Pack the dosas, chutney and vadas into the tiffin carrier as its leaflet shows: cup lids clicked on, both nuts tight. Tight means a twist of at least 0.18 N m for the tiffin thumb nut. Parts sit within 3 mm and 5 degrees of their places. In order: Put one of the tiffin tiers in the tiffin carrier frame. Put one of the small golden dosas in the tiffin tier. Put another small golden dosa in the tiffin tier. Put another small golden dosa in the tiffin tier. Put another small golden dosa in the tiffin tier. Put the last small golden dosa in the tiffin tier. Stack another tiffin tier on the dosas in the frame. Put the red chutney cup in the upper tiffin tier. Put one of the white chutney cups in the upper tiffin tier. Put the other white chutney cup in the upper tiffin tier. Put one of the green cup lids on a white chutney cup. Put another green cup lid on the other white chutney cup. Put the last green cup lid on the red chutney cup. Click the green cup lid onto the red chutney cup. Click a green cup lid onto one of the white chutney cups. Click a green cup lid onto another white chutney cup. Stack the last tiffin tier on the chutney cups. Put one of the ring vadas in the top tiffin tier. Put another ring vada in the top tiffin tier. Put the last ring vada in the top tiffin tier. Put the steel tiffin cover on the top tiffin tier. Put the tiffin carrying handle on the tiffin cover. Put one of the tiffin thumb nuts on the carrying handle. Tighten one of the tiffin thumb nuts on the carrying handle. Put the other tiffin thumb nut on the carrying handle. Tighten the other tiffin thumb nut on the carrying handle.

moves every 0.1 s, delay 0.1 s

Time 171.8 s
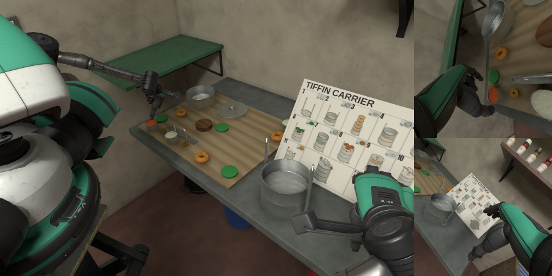C537 R556605331514592536534461586096t515488623i521606624m504606625r487607622l472604602e468600275 L430648502463592509481502402046t515495624i515412625m506456574r490460566l479461559e373558453

L479506508499497503500e542462494
L484509506500497503500e531482500
L489511504500497502500e518497505
L495508502
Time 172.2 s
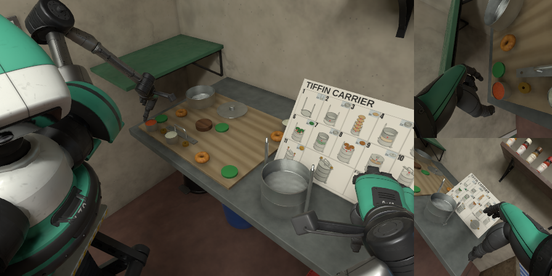C537 R556606331514592536534461586096t515488623i521606624m504606625r487607622l472604602e468600275 L422652505459591507485501401046t515495624i515412625m506456574r490460566l479461559e390541451

hold
hold
L501508499
L503516499
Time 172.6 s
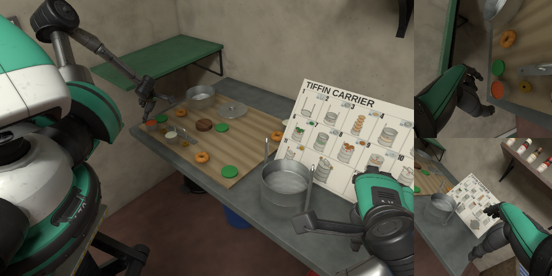C537 R556605331514592536534461586096t515488623i521606624m504606625r487607622l472604602e468600275 L421654506459591506486500401046t515495624i515412625m506456574r490460566l479461559e392542453

L503519499
L502517499
L501515499
L500513500
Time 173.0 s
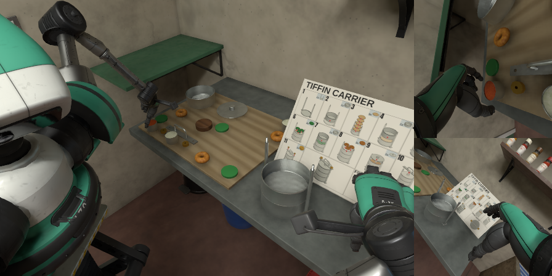C537 R556605331514592536534461586096t515488623i521606624m504606625r487607622l472604602e468600275 L422661505458591506486500401046t515495624i515412625m506456574r490460566l479461559e394546457

L500508500
hold
hold
Lt500496500i500502500
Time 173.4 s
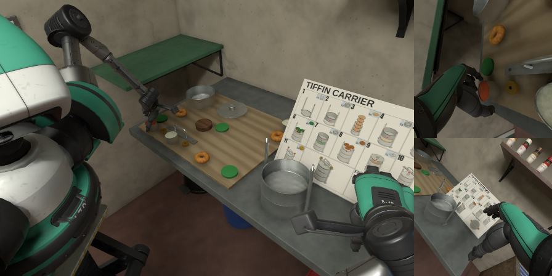C537 R556605331514592536534461586096t515488623i521606624m504606625r487607622l472604602e468600275 L422664505458591506486500401046t515495624i515412625m506456574r490460566l479461559e396549459

Lt500494500i500505500
Lt500494500
Lt500495500i500505500
Lt500496500i500505500
Lt500496500i500505500
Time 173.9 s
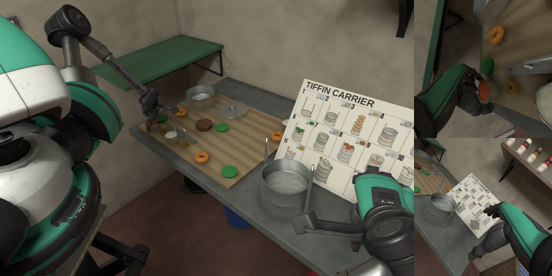C537 R556605331514592536534461586096t515488623i521606624m504606625r487607622l472604602e468600275 L422664505458591506486500401036t515488624i515418625m506456574r490460566l479461559e396549459

Lt500497500i500505500
Lt500497500i500505500
Lt500501500i499500500
Lt500493499i500507499m500500499r500500499
Lt501484498i502515497m500500497r500500497l500500498
Lt501478496i502521495l501500497
L500498500i502520496m500500497r500500497
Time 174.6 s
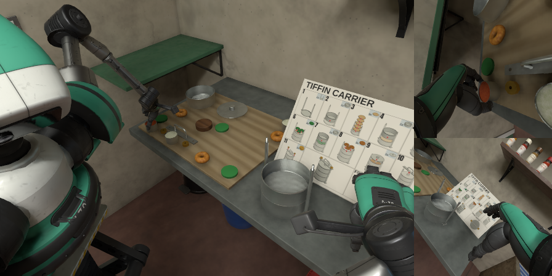C537 R556605331514592536534461586096t515488623i521606624m504606625r487607622l472604602e468600275 L422664505458591506486500401030t515485624i515423625m506456573r490460565l479461559e396549459

L500491500t501477496i502521496m500500497r500500497l501499497
L500481500m500500497r500500497
L502466500m500500497r500500497l500500498
L507456499500501500500m500500497r500500497l500500498
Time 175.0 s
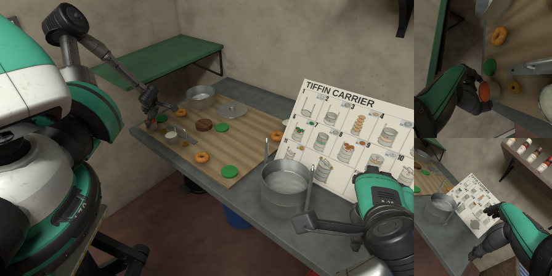C537 R556605331514592536534461586096t515488623i521606624m504606625r487607622l472604602e468600275 L422661505458591506486500401029t515484624i515423625m506456569r490460561l479460555e395546457

L523460497500503500500
L539470496500506500500i502522495m500500497r500499498l500499498
L551481496499507500500
L554486496499508501500
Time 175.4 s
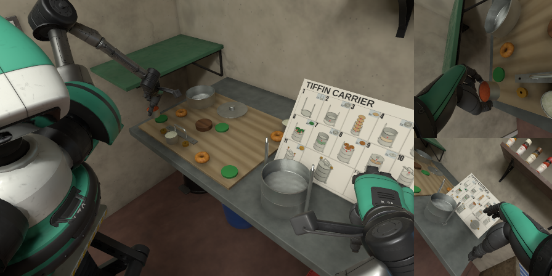C537 R556605331514592536534461586096t515488623i521606624m504606625r487607622l472604602e468600275 L431645504459591508482501402029t515483624i515423625m506456566r490460558l479460553e393539451

L555489496500508500500m500499498r500499499l500499499
L555489495500508500500
L555488495500507500500
L556488495500508500500r499499499
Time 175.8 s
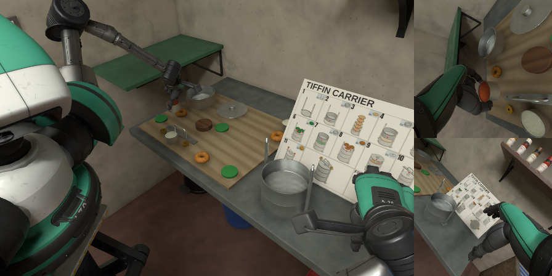C537 R556605331514592536534461586096t515488623i521606624m504606625r487607622l472604602e468600275 L453640503459591512471500404029t515483624i514423625m506455563r490458557l478459551e401542456

L556488495500508499500
L555489495500508499500
L554488495501508499500
L555488494501508500500
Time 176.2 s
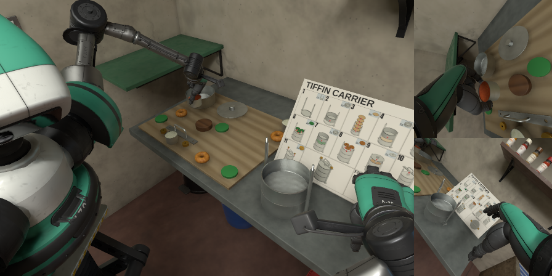C537 R556605331514592536534461586096t515488623i521606624m504606625r487607622l472604602e468600275 L476635501461591516461499408030t515483624i514423625m506455563r490458556l478459551e411548462

L556488494500508500500
L555489494500508499500
L552489493501508499500
L548489490501508499500
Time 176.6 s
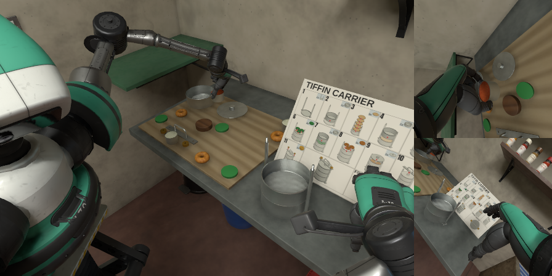C537 R556605331514592536534461586096t515488623i521606624m504606625r487607622l472604602e468600275 L499631499463591520451499413030t515483624i514423625m506455563r490458556l478459551e423559467

L541488480500508499500e526528503
L534486468500508499500e524508496
L525486455501508499500
L518487446500509499500
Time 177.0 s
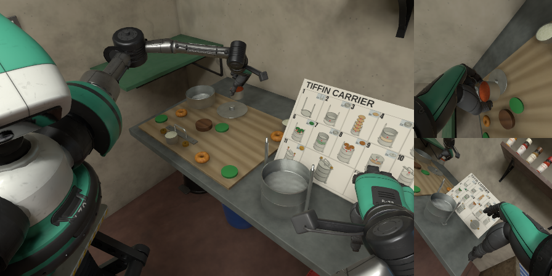C537 R556605331514592536534461586096t515488623i521606624m504606625r487607622l472604602e468599275 L516626492465591524442499418030t515483624i514423625m506455563r490458556l478459551e434570468

L512487444500509499500
L510487444500508500500
L510487444499507500500t500478495i503522495r500499499
L511487444499508500500
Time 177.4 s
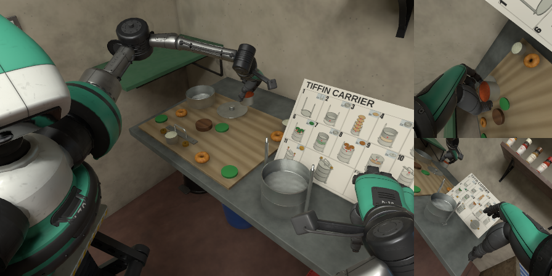C537 R556605331514592536534461586096t515488623i521606624m504606625r487607622l472604602e468600275 L523621470469590529433501426030t515483624i514423625m506455563r490458556l478459551e440562463

L510487444499508499500
L510488445499508499500
L510488445499507500500
L510489445500506500500
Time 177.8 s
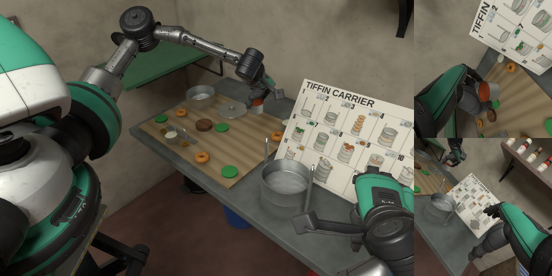C537 R556606331514592536534461586096t515488623i521606624m504606625r487607622l472604602e468600275 L527617447472590532425501434029t514483624i515423625m506455563r490457556l478459551e448553455

L511492444500505500500
L511495444e525493471
L511497444e527501472
L510499445e529509473
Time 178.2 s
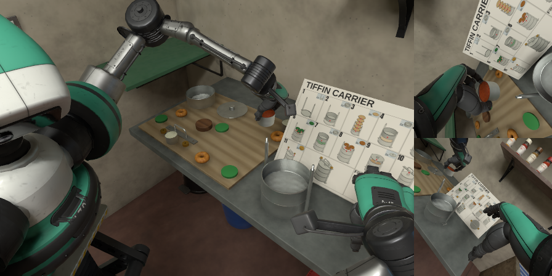C537 R556605331514592536534461586096t515488623i521606624m504606625r487607622l472604602e468600275 L532613424474590535420501439029t514483624i515423625m506455563r490457556l478459551e458548443

L509513455e528518479
L506531469e523520485
L503544484
L501547494499501499500
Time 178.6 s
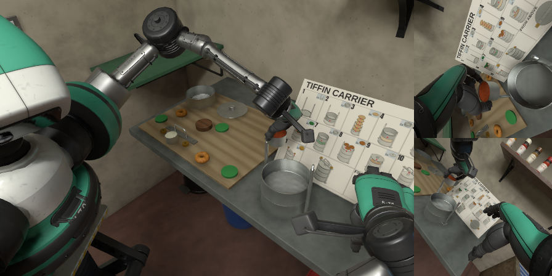C537 R556606331514592536534461586096t515488623i521606624m504606625r487607622l472604602e468600275 L536619406474590534421500439029t514483624i515423625m506455563r490457556l478459551e470553433

L500540500
L499528501
L499514500
L499505500500500500500
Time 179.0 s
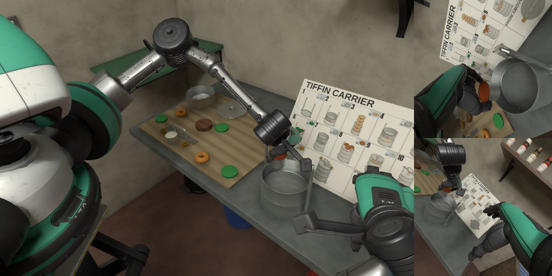C537 R556605331514592536534461586096t515488623i521606624m504606625r487607622l472604602e468600275 L536635404475591534420500440029t514483624i515423625m506455563r490457556l478459551e474559431

L500500500
hold
hold
L500503499
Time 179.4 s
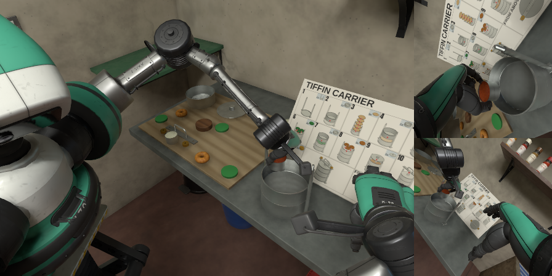C537 R556605331514592536534461586096t515488623i521606624m504606625r487607622l472604602e468600275 L536637404475591534420500440029t514483624i515423625m506455563r490457556l478459551e474559431

L500510498t502479496
L500519498
L500526499
L500526500
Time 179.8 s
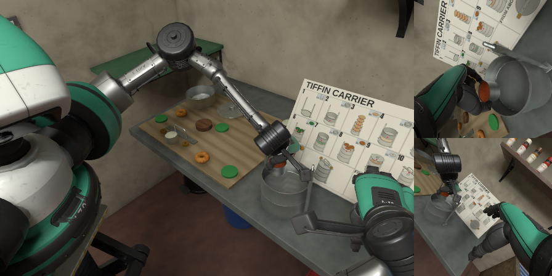C537 R556605331514592536534461586096t515488623i521606624m504606625r487607622l472604602e468600275 L536642404475591534420500440030t514483624i515423625m506455563r490457556l478459551e476561430

L500521500
L500512500
hold
hold
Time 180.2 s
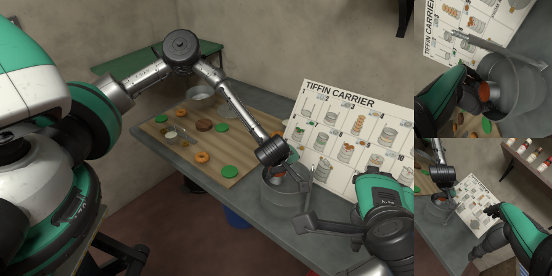C537 R556606331514592536534461586096t515488623i521606624m504606625r487607622l472604602e468600275 L537650404475591534420500440030t514483624i515423625m506455563r490457556l478459551e478565428

hold
L499498498
L499497497
L499498497
hold
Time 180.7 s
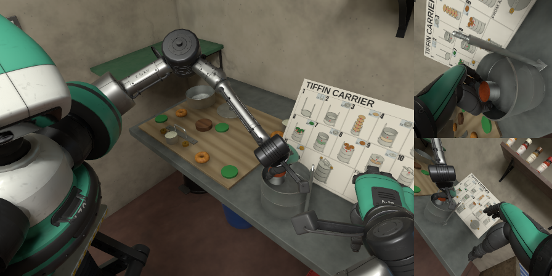C537 R556606331514592536534461586096t515488623i521606624m504606625r487607622l472604602e468600275 L536649403475591534420500440030t514483624i515423625m506455563r490457556l478459551e478564428

hold
L500499500
hold
L500500500
L500502500
L500504500
L500504500
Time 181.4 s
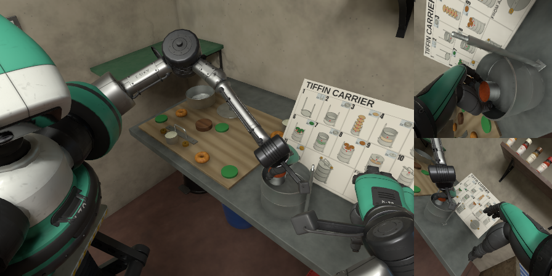C537 R556605331514592536534461586096t515488623i521606624m504606625r487607622l472604602e468600275 L536650403475591534420500440030t514483624i515423625m506455563r490457556l478459551e478565427

hold
L499500500t502483497i502517497
Lt501494499i501506499
Lt500501500i500499500
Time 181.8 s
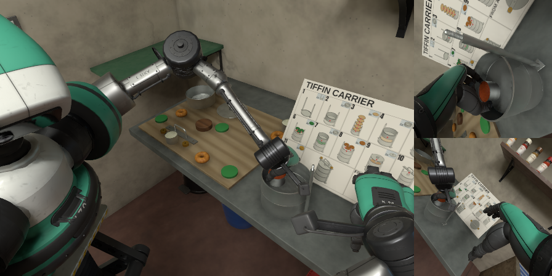C537 R556606331514592536534461586096t515488623i521606624m504606625r487607622l472604602e468600275 L536651403475591534420500440030t515484624i515423625m506455563r490457556l478459551e478565427

Lt499501500i500499500
Lt500502500i500499500
Lt500502500i500498500
Lt500504500i500496500m500500502r500501501l500501501
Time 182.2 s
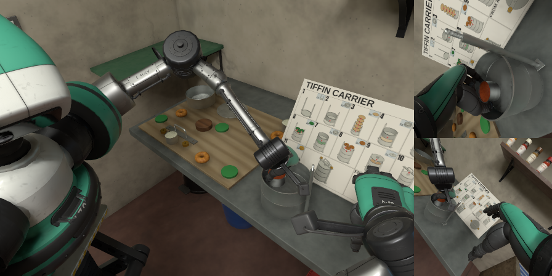C537 R556606331514592536534461586096t515488623i521606624m504606625r487607622l472604602e468600275 L536651403475591534420500440033t515486624i515421625m506455563r490457556l478459551e478565427

Li500496500m500501506r500501502l501502503
Lt500502500i500498500m500502507r500502506l501502505
Lm500501507r500501504l500501503
Lm500500505r500503504l500500502
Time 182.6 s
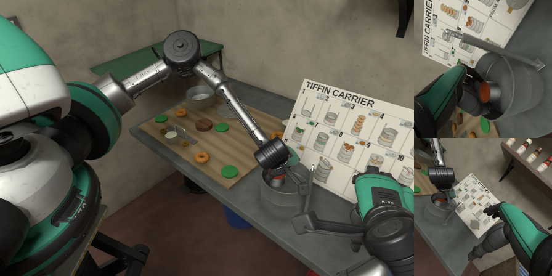C537 R556605331514592536534461586096t515488623i521606624m504606625r487607622l472604602e468600275 L536651403475591534420500440038t514489624i515417625m506457568r490459559l479461554e478565427

Lm500499504r500502503l500500502
L500500500r500501503
hold
Lr500499502l501500502
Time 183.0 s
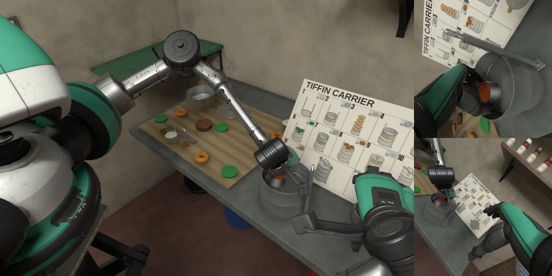C537 R556605331514592536534461586096t515488623i521606624m504606625r487607622l472604602e468600275 L536651403475591534420500440038t515490624i515417625m506456574r490461564l478461557e478565427

L500498500
L500491500
L499482500r500500501l500500501
L499470500
L499460500
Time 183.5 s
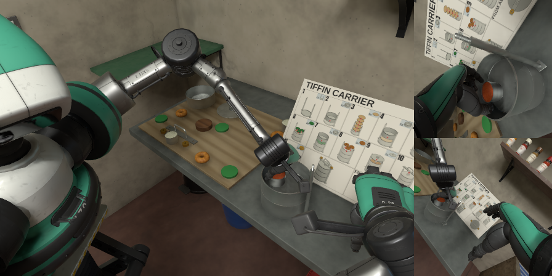C537 R556606331514592536534461586096t515488623i521606624m504606625r487607622l472604602e468600275 L536648403475591534420500440038t515490624i515417625m506456574r490460566l479461559e477564428

L500451500
L500448501t500502500i500497500e488483508
L499449508500502500500t500505500i500494500e484485515
L497456519499504500500
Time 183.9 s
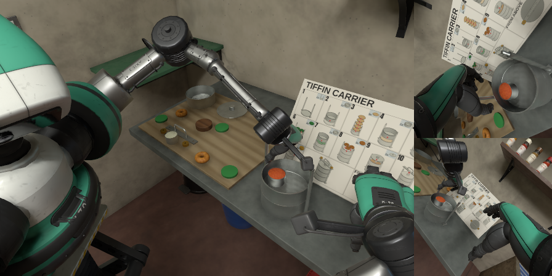C537 R556605331514592536534461586096t515488623i521606624m504606625r487607622l472604602e468600275 L536629403475591534420500440039t515490624i515417625m506456574r490460566l478461559e473556431

L494473536498507500500
L492489548497510500500
L490499555497511500500
L491501555497512500500
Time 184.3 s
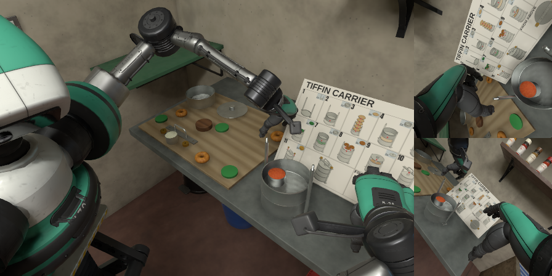C537 R556606331514592536534461586096t515488623i521606624m504606625r487607622l472604602e468600275 L534617416479592534415499448046t514494624i515411625m506456574r490460566l478461559e462554444

L493503554497512500500
L495505554497512500500
L499510553497513500500
L503516552497513500500
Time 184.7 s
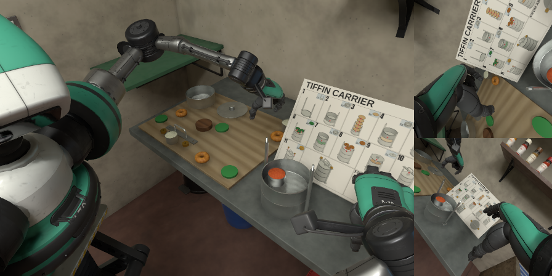C537 R556605331514592536534461586096t515488623i521606624m504606625r487607622l472604602e468600275 L532618438484593532407497463046t515494624i515411625m506456574r490460566l478461559e446566463

L507521550497513500500
L511524548498513499500
L515526546498512499500
L518528544498512499500
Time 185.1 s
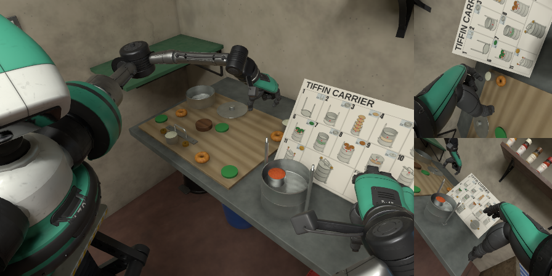C537 R556605331514592536534461586096t515488623i521606624m504606625r487607622l472604602e468600275 L534626459490595530402496481046t515494624i515411625m506456574r490460566l478461559e435582470

L523529541497511500500
L527530537497509500500e519483493
L533528533498507499500
L537528528499505499500
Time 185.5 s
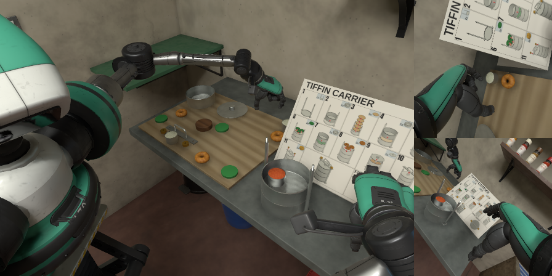C537 R556605331514592536534461586096t515488623i521606624m504606625r487607622l472604602e468600275 L543638476494596527400495497046t514494624i515411625m506456574r490460566l478461559e438581469

L540524523500504498500
L537523518500503498500
L529518512500502498500
L520512506e528512480
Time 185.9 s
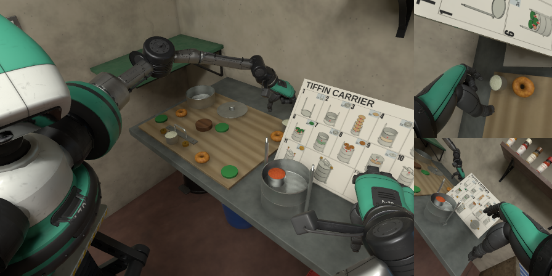C537 R556606331514592536534461586096t515488623i521606624m504606625r487607622l472604602e468600275 L558649487496596527400496503046t514494624i515411625m506456574r490460566l478461559e456578459

L511505501500501499500
hold
hold
hold
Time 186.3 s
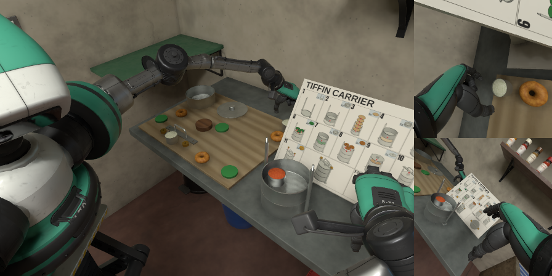C537 R556605331514592536534461586096t515488623i521606624m504606625r487607622l472604602e468599275 L563652489498596527400496504046t514494624i515411625m506456574r490460566l478461559e464581454

hold
hold
hold
L500500499
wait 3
L500506497
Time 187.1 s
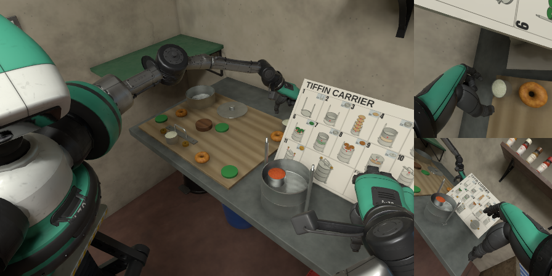C537 R556605331514592536534461586096t515488623i521606624m504606625r487607622l472604602e468599275 L563653488498596526400497504046t514494624i515411625m506456574r490460566l478461559e464581454

L501512493e504499495
L501516492
L501515493
L499516496e507501494
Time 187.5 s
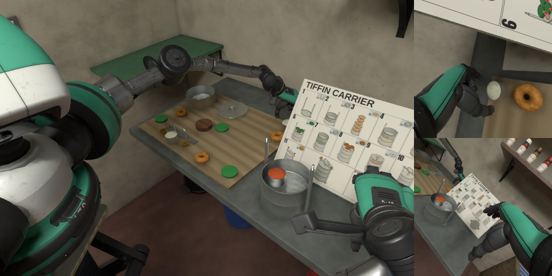C537 R556605331514592536534461586096t515488623i521606624m504606625r487607622l472604602e468599275 L564657486498596527400497504046t514494624i515411625m506456574r490460566l478461559e465581452

L499515498e509498490
L500512500e513498487
L500509501e511498487
L500505501e507499491
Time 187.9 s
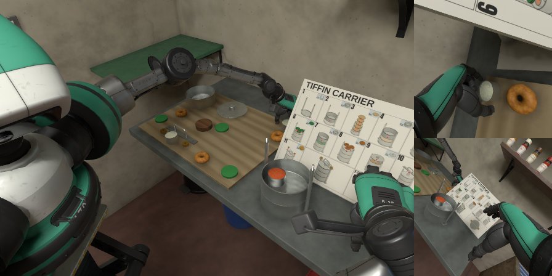C537 R556605331514592536534461586096t515488623i521606624m504606625r487607622l472604602e468600275 L564664485498596526400497504046t514494624i515411625m506456574r490460566l478461559e468582449

hold
hold
Lt500496500i500503500
Lt500494500i500506500
hold
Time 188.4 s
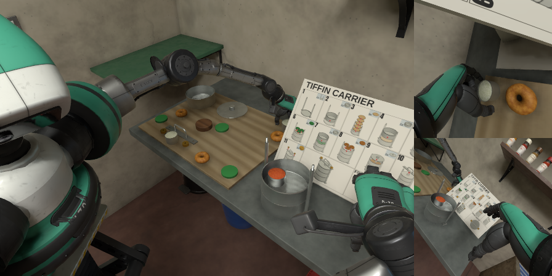C537 R556605331514592536534461586096t515488623i521606624m504606625r487607622l472604602e468600275 L564664485498596526400497504045t515494624i515412625m506456574r490460566l478461559e470581446

Lt500495500i500506500
Li500505500
Lt500497500i500505500
Lt500497500i500505500
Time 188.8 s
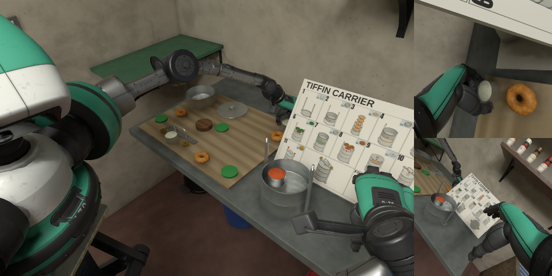C537 R556606331514592536534461586096t515488623i521606624m504606625r487607622l472604602e468600275 L564664485498596526400497504035t514487624i515420625m506456574r490460566l478461559e470581446

Lt500496500i500505500
Li501500500
Lt501493499i501507499r500499499
Lt502485498i502515498m500500497r500500497l501500497
Lt502479496i502522495
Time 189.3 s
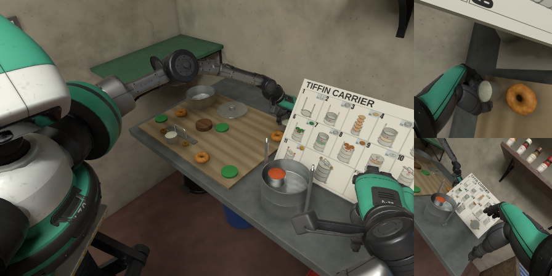C537 R556605331514592536534461586096t515488623i521606624m504606625r487607622l472604602e468600275 L564664485498596526400497504031t514485624i515422625m506456574r490460566l478461559e470581446

L500498500m500500497r500500497
L498491501t501478496i502522495m500500497r500500497l501500498
L495482502m500500497r500500497l501499498e491487509
L486471506t502478496m500500497r500500497l500500498e481475517
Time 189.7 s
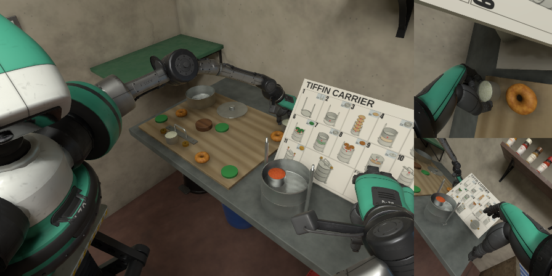C537 R556606331514592536534461586096t515488623i521606624m504606625r487607622l472604602e468600275 L564663485498596526400496504029t515484624i515425625m506456570r490460562l479461556e470580447

L475463508m500500497r500500497l500500498e471465521
L466459504499504500500e461459522
L463461496499508501500m500500497r500499498l500499498e457465522
L467465485500513501500e456473520
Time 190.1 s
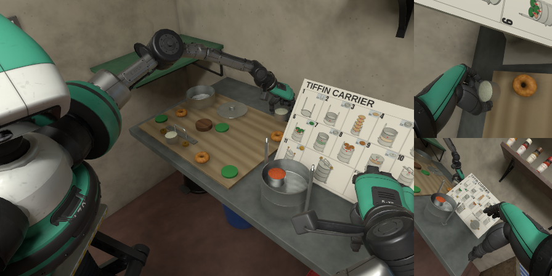C537 R556606331514592536534461586096t515488623i521606624m504606625r487607622l472604602e468600275 L555650488499596527400497506029t515484624i515425625m506456566r490460559l479461553e459567454

L471471476500517501500e460482517
L474475471499520501500m500499498r499499499l500499499e463488514
L477475470499520501500e466493512
L478476470500520501500
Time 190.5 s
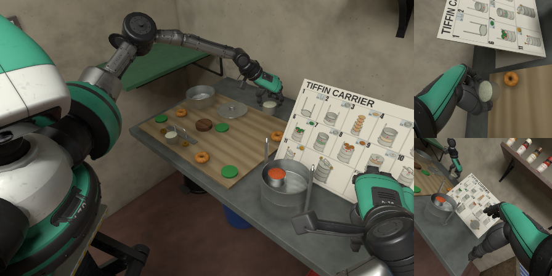C537 R556605331514592536534461586096t515488623i521606624m504606625r487607622l472604602e468600275 L543637479505596526404497528029t515484624i515425625m506456564r490459557l479459552e442559461

L480477470500520501500t501478496r500499499l500499499
L483479471500520501500
L487481472499519501500
L492483473499519501500
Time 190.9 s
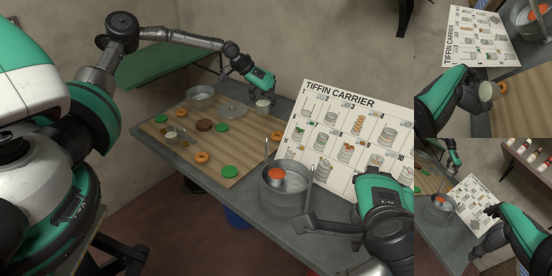C537 R556605331514592536534461586096t515488623i521606624m504606625r487607622l472604602e468599275 L536628467512596525415497553029t515484624i515425625m506455563r490458556l478458551e430558465

L495485474500520501500e499507503
L498486474500520501500
L500487474500520501500
L503488475499520501500
